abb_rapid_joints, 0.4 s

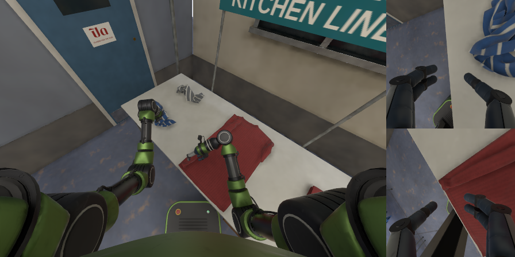R joints -11 -3 114 65 -103 103, 395 -9 912, -6 39 -92, 28 -88 -39, 51, tips 0 -34 145, 12 33 146, -12 33 146. L joints 2 22 91 9 -88 114, 650 287 923, 10 46 -88, 53 -78 -34, 50, tips 0 34 145, 12 -33 146, -12 -33 146. Torso joints 637. Base. Head 0 55. Camera 106 -1 1632, 57 0 -82, 0 -100 0
T_ROB_R: MoveAbsJ [-10.5,-3.0,114.1,65.4,-102.7,103.4], vmax, fine, tool0;
T_ROB_R: g_MoveTo 50.6;
T_ROB_R: Set_thumb [0.0,-34.4,145.2];
T_ROB_R: Set_index [11.5,33.2,146.3];
T_ROB_R: Set_middle [-11.5,33.3,146.5];
T_ROB_L: MoveAbsJ [2.2,22.2,90.6,9.4,-87.9,113.5], vmax, fine, tool0;
T_ROB_L: g_MoveTo 50.3;
T_ROB_L: Set_thumb [0.0,34.3,145.1];
T_ROB_L: Set_index [11.5,-33.1,146.1];
T_ROB_L: Set_middle [-11.5,-33.1,146.4];
Set_torso [637.5];
Set_base [0.0,0.0,0.0];
Set_head [0.0,55.0];

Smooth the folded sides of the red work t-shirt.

T_ROB_R: MoveAbsJ [-10.6,-3.0,114.1,65.4,-102.7,103.5], vmax, fine, tool0;
T_ROB_R: Set_thumb [0.0,-34.6,145.2];
T_ROB_R: Set_index [11.5,33.0,146.2];
T_ROB_R: Set_middle [-11.5,33.7,146.5];
T_ROB_L: g_MoveTo 50.0;
T_ROB_L: Set_thumb [0.0,34.4,145.1];
T_ROB_L: Set_index [11.5,-32.8,146.0];
T_ROB_L: Set_middle [-11.5,-32.9,146.4];
Set_base [-0.1,-7.5,1.2];
Set_head [0.0,54.8];
